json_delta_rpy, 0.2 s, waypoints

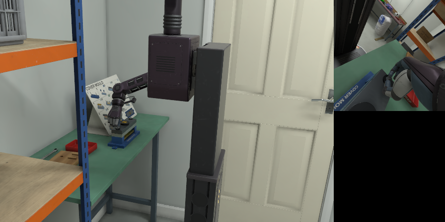R 394 -284 94, 0 0 -100, -16 99 0, 4, tips 14 28 91, 15 51 92, 6 37 62, -8 34 56, -18 33 50. Base. Camera -247 1107 663, 25 -92 -30, -96 -28 4

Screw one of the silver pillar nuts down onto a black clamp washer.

{"arm": {"position": {"x": -0.6, "y": -0.5, "z": 0.0}, "rotation": {"roll": -0.2, "pitch": 0.1, "yaw": -0.2}, "grip": 0.00, "thumb": {"thumb_x": 1.0, "thumb_y": 3.0, "thumb_z": -2.0}, "index": {"index_x": 1.0, "index_y": -6.0, "index_z": -3.0}, "middle": {"middle_x": 0.0, "middle_y": 0.0, "middle_z": -2.0}, "ring": {"ring_x": 0.0, "ring_y": 0.0, "ring_z": -3.0}, "little": {"little_x": 0.0, "little_y": 0.0, "little_z": -2.0}}}
